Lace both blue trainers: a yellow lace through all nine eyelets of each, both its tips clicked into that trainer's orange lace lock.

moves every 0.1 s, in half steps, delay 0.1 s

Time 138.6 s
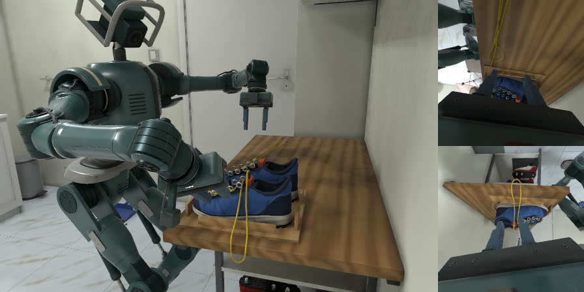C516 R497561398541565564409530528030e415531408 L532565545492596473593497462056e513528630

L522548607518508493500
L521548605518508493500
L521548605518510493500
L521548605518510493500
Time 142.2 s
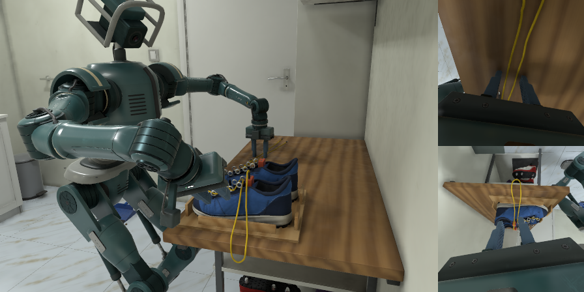C516 R497561398541565564409530528030e415531408 L542604590501600501585500447039e498531647

hold
hold
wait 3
L500500500500500500461
hold
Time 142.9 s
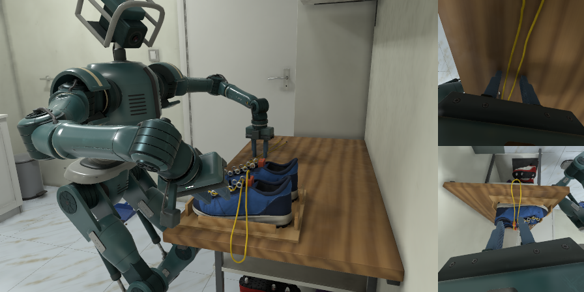C516 R497561398541565564409530528030e415531408 L542604590501600500585500447039e498531647

hold
hold
hold
hold
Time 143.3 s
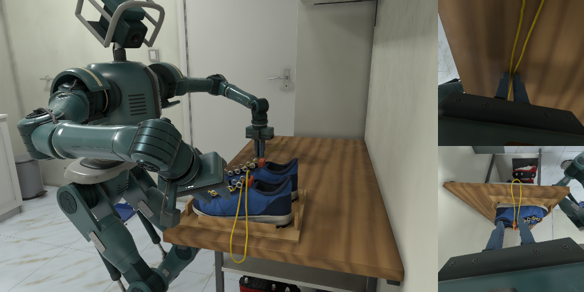C516 R497561398541565564409530528030e415531408 L542604590501600500585500447007e498531647

hold
hold
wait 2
L509488515500500498500
L520476529
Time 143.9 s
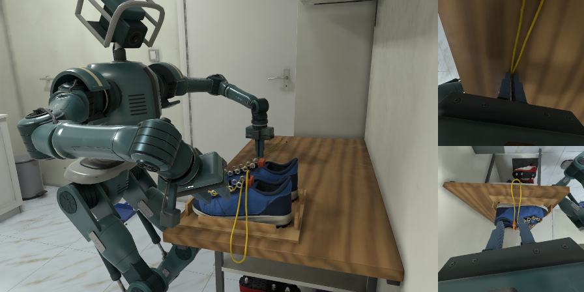C516 R497561398541565564409530528030e415531408 L543603591501600500585499447005e497531648

L531476540504506496500
L539484545510510493500
L548490549515512489500
L550494549515514487500
